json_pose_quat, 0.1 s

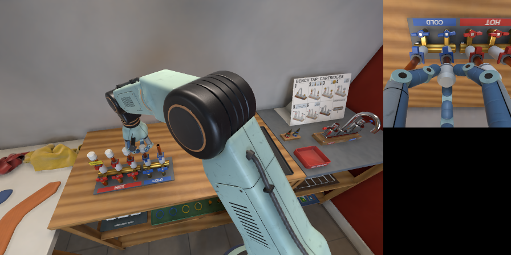R 472 334 1046, 1 0 -100, 50 87 1, 24, tips 0 -20 146, 17 9 146, -17 10 147. Base. Head -11 45. Camera 50 195 1561, 69 -13 -71, -18 -98 0
{"arm": {"position": [0.472, 0.334, 1.046], "rotation": [0.005, 0.256, 0.967, 0.003], "gripper": 0.024, "thumb": [0.000, -0.020, 0.146], "index": [0.017, 0.009, 0.146], "middle": [-0.017, 0.010, 0.147]}, "base": [0.000, 0.000, 0.000], "head": [-0.184, 0.787]}

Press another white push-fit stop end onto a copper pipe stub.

{"arm": {"position": [0.472, 0.334, 1.053], "gripper": 0.037, "thumb": [0.000, -0.030, 0.146], "index": [0.026, 0.014, 0.146], "middle": [-0.026, 0.015, 0.147]}}
